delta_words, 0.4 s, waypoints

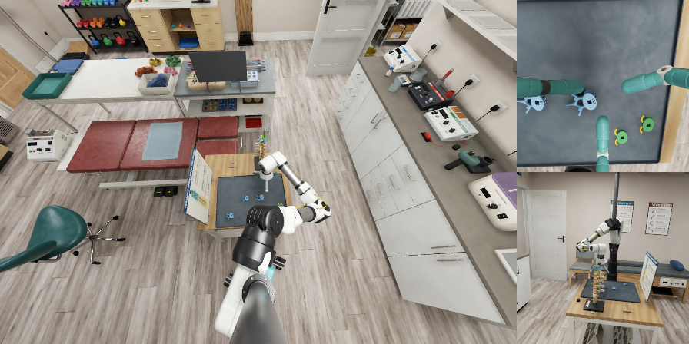R 48 1107 506, 0 100 7, 89 3 -46, 47, tips 0 -30 167, 26 15 168, -25 14 168. Base. Head -69 61. Camera 2030, 0 88 47, 100 0 0

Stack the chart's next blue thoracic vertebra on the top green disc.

R left 28 down 98 near 68 tipnear 4 cw 15 tipleft 1 open 1t500501500i500500500m501500500 B500500500
